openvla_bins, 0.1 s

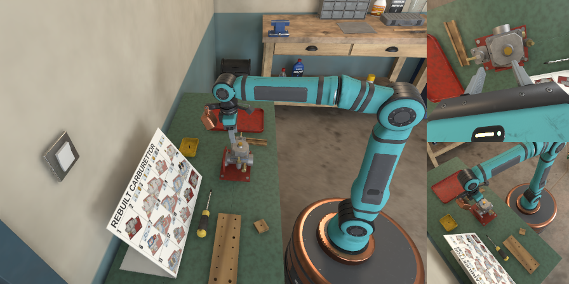R 85 -29 1097, 18 75 63, -16 66 -74, 58. Camera 871, -4 -75 -66

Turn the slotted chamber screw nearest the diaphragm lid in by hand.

127 127 131 127 155 148 128
